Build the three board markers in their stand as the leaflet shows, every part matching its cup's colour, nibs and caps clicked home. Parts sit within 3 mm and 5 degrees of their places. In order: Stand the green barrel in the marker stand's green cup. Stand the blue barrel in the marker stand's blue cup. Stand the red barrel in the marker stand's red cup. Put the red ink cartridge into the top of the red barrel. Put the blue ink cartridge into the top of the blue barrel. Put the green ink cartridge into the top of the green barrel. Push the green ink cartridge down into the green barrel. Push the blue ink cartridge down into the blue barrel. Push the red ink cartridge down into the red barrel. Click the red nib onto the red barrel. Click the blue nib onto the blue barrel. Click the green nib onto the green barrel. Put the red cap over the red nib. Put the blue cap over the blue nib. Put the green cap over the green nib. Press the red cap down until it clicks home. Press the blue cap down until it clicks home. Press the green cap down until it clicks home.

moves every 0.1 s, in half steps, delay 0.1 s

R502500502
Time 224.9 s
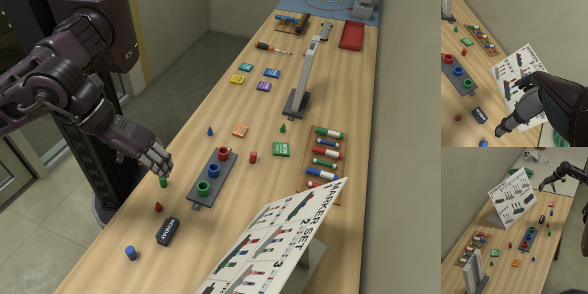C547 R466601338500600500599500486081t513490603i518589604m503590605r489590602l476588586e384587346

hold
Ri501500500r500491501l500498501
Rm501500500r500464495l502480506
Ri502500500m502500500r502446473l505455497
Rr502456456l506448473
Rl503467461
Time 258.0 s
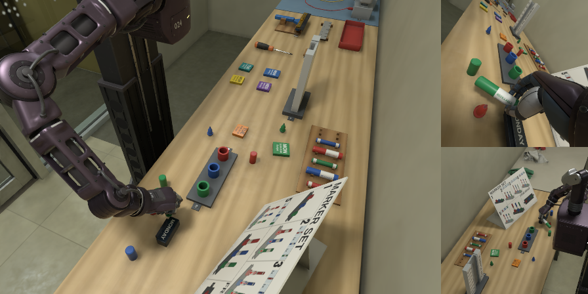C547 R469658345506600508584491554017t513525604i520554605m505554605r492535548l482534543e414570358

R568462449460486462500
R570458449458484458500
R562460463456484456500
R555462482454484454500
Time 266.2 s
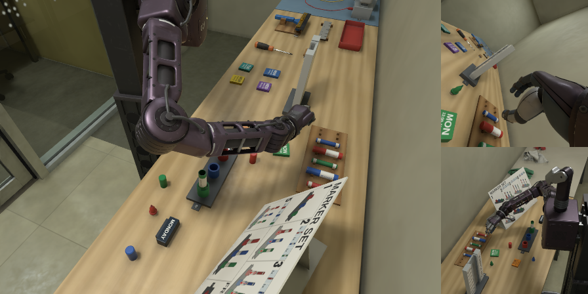C547 R566632403548579537540442571036t513515604i520564605m505564606r492534555l482532550e475587349

B528494558
B523495548
B516496533
B507498516
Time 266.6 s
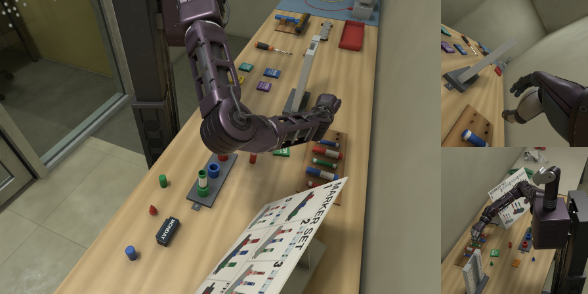C547 R585632417542579544528442577036t513515604i520564605m505564606r492534555l482532550e506587349

hold
hold
hold
hold
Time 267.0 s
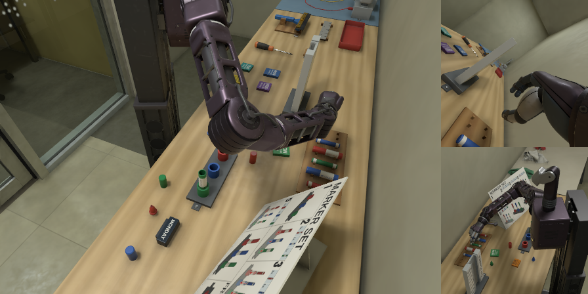C547 R586631418541579545527442577036t513515604i520564605m505564606r492534555l482532550e510587350

hold
hold
hold
R499506488494500506500
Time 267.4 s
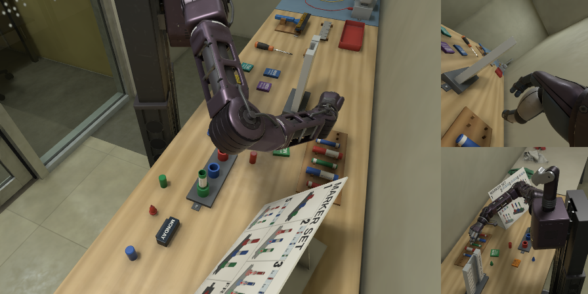C547 R586632418541579545527442577036t513515604i520564605m505564606r492534555l482532550e510587350

R503516470489498515500
R507530442481496529500
R508542420474494541500
R510552401466492550500
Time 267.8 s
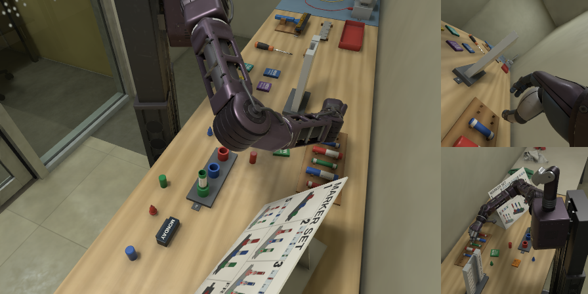C547 R587636411530587539532452582036t513515604i520564605m505564606r492534555l482532550e512584349

R509556393464492552500
R511556393464494552500
R510552403466494548500
R507540426474494537500
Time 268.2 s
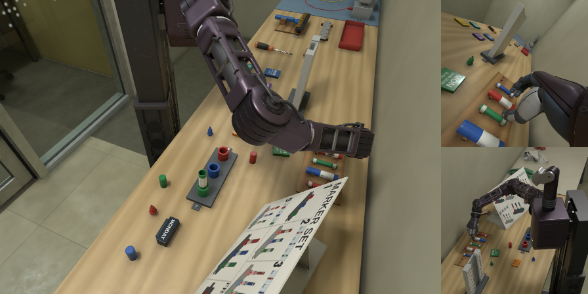C547 R588647390497598519539484591036t513515604i520564605m505564606r492534555l482532550e521581351

R504528452481496525500
R501514476489498513500
hold
hold
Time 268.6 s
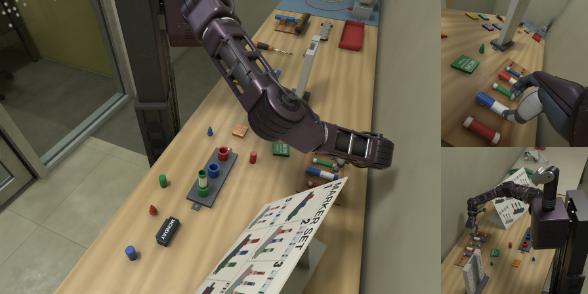C547 R588652380482598508538500593036t513515604i520564605m505564606r492534555l482532550e529583356

R498500504500500500500
hold
R498506504t500503500i500498500m500498500
R498514504t500508499i499496500m500496499r500500499l501501499
R494530506t500503500i500498500m500498500r499500500l501500500
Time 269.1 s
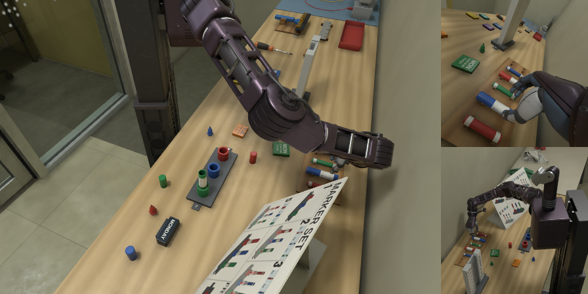C547 R588652380481598507538500593036t513515604i520564605m505563606r492534555l482532550e529583356

R490546508t500506499i500496499m500496499r500500499l500500499
R488552509500502500500t500497500i500501500m500501500r500500501l500500501
R490548506i500501500
R494534504t500502501i500496501m500496501
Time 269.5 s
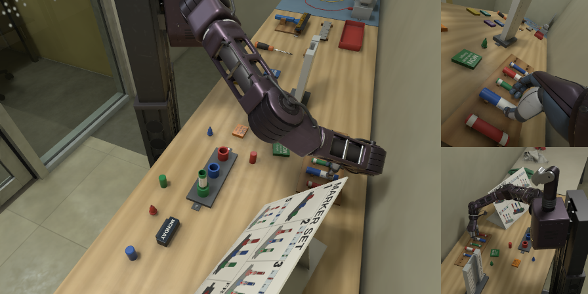C547 R587660381481598508538500592026t513521604i520560605m505560605r492534554l482533549e530587358

R496522504t500503500i500495500m500496500
R498510502t500504500i500495500m500495500
Rt500505500i500494500m500494500
Rt500504500i500495500
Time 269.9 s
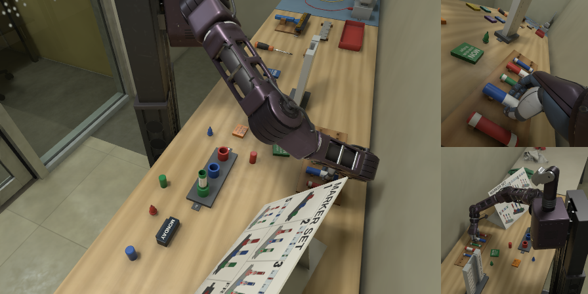C547 R586665382481598508539500592023t513521604i520557605m505557605r492534555l482533550e531590360

Ri500494500m500495500
R498500502i500498499m500498499
Rt500508498i499497499m500497498r500500499l500500499
Rt501512496i499495498m500495497r500500497l500500498
Rt501513496l501500498
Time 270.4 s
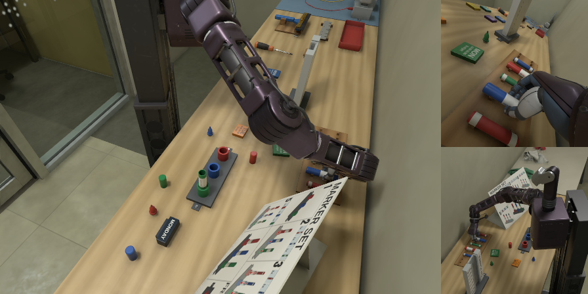C547 R586666382482598508539500592018t513523605i520553606m505553605r492534555l482533550e531590360

R496500502i499493498m499494498l501500498
Rr500500498l501500498
Rr500500498
Rm500494498r500500498l500500498
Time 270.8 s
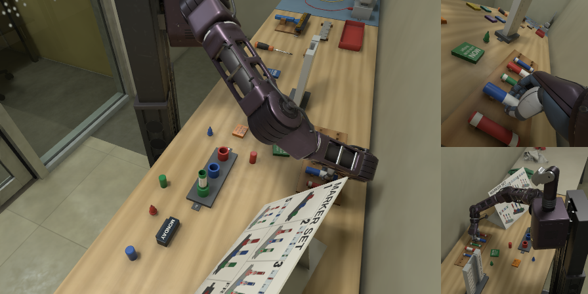C547 R585666382482598508539500592017t513524604i520553606m505553605r492534552l483533547e530590360

hold
Rr500500498l500500498
R498494502
R498486502
R500472504500500496500r500501498l500501499
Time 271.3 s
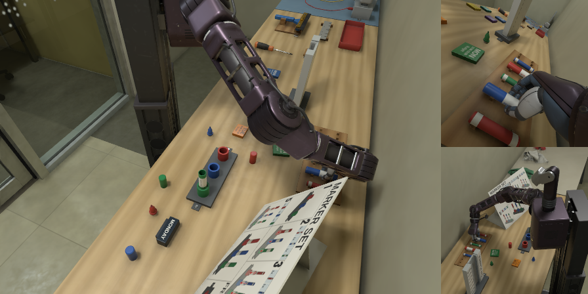C547 R585665382481598508539500592017t513524604i520553606m505553605r492534549l482533545e530590360

R502460508502500490500
R507454520503498478500
R513454531504498464500
R520460545508498450500r499501499l500501499
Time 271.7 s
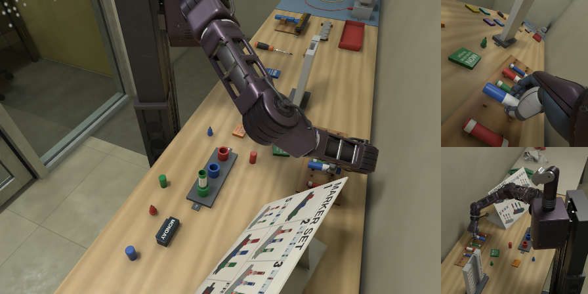C547 R587658384491599509538495592017t513524604i520553606m505553605r492534548l482534544e527586356

R522468551509498440500
R524474555509498434500
R524476553509498432500
R520476545505502434500
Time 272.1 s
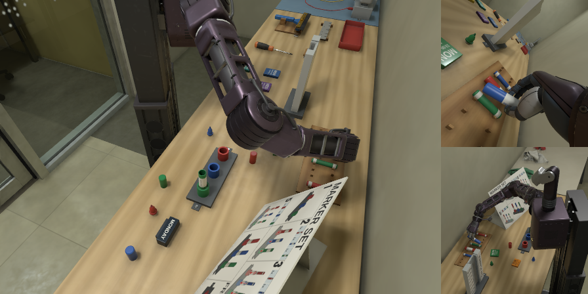C547 R593652393530594514531477592017t513524604i520553606m505553605r491535547l482535543e519585351

R514476535499506436500
R503476518489514438500
R494478506483520441500
R488478497477526443500
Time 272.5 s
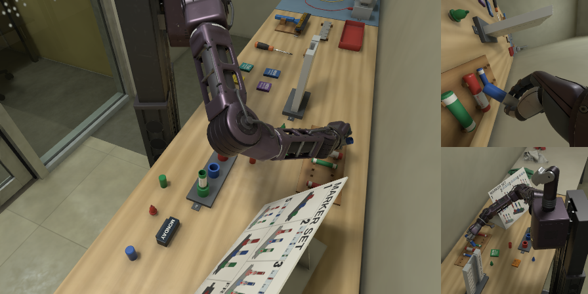C547 R596647399566574509524468592017t513524604i520553606m505553605r491535547l482535543e509591351

R480480491476528445500
R461482484468526449500
R439488479462522454500
R415492476454520460500
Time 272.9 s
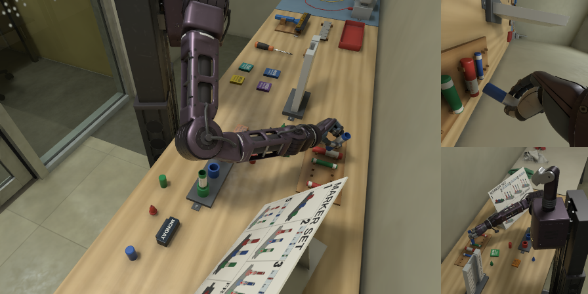C547 R591642396587547486529475593017t513524604i520553606m505553605r491535547l482535543e491604357

R403498472451516468500
R417498478459512480500
R441500485471508487500e421522576
R472502493486504493500e458518552
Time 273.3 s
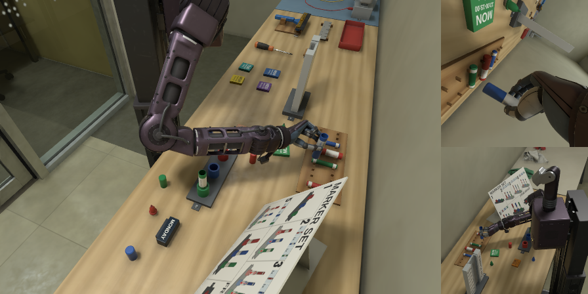C547 R575640390592523467535495594017t513524604i520553606m505553605r491535547l482535543e466612372

R490504500494502496500
hold
hold
hold
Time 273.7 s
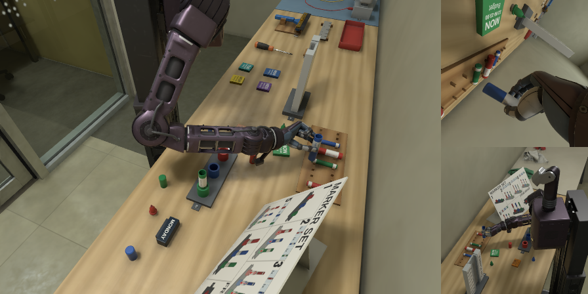C547 R572641389592519465536499593017t513524604i520553606m505553605r491535547l482535543e460614379

hold
hold
R504498504
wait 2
R502500502
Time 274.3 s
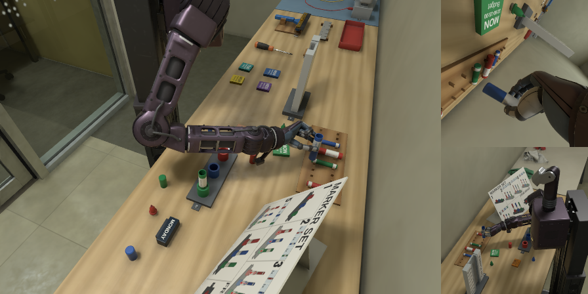C547 R573641389592519465536499593017t513524604i520553606m505553605r491535547l482535543e461614378

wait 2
B497501496
B490506485
B480512469
B470518454
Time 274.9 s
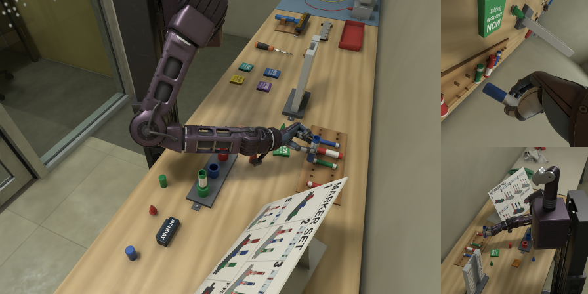C547 R569641388591519463538499592017t513524604i520553606m505553605r491535547l482535543e458614379

B462523441
B457528433
B454530427
B454530427
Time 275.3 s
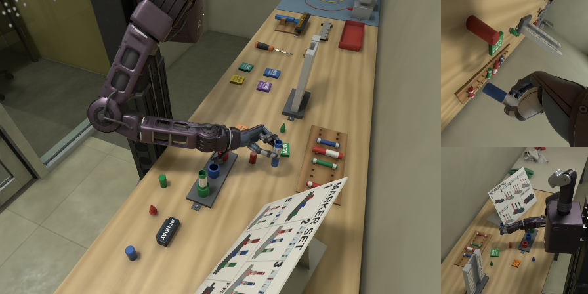C547 R538641382583519447554499584017t513524604i520553606m505553605r491535547l482535543e431614391

B458527433
B462524441
B470518453
B479513466
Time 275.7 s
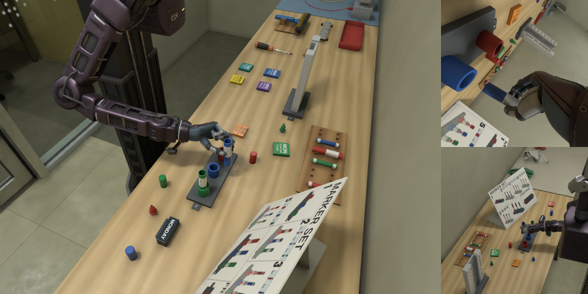C547 R505640383572519433569499573017t513524604i520553606m505553605r491535547l482535543e400614413

B489507482
hold
hold
hold
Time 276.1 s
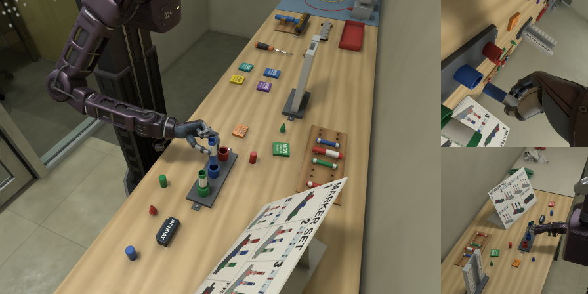C547 R498641384568519429572499569017t513524604i520553606m505553605r491535547l482535543e391614421

hold
hold
hold
hold
